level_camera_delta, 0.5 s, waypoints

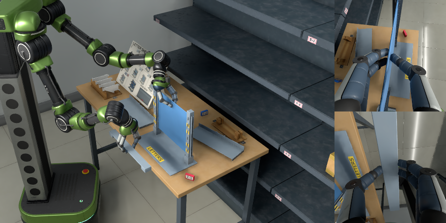R -182 1220 1471, -5 100 -3, -82 -6 -57, 28, tips 0 -23 145, 12 22 146, -12 22 146. L 18 1135 1710, 47 74 -48, -78 10 -62, 0, tips 0 7 145, 12 -10 147, -12 -10 147. Base. Camera 1421, 0 57 82, 100 0 0

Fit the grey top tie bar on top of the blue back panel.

R500499500500500500485t500528488i500477491m500477491 L500501500500500500529t500517500i500487499m500487499 B500500500
